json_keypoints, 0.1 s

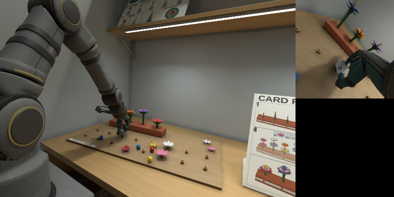R 507 125 30, 0 0 -100, 99 15 0, 19, tips 14 16 91, 14 60 92, 5 37 57. Base. Camera -11 -340 314, 83 54 -16, 55 -83 5
{"arm": {"points": [507.3, 125.5, 150.0, 487.8, 122.1, 30.1, 526.5, 128.0, 30.0], "thumb": [13.6, 16.3, 91.0], "index": [13.8, 59.6, 92.1], "middle": [5.4, 36.6, 57.4]}, "base": [0.0, 0.0, 0.000]}

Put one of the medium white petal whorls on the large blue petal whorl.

{"arm": {"points": [515.2, 135.2, 189.3, 497.2, 130.8, 69.4, 533.0, 138.6, 69.3], "thumb": [13.4, 17.5, 90.4], "index": [13.9, 56.5, 91.3], "middle": [5.4, 36.6, 57.3]}, "base": [0.1, 0.0, 0.000]}
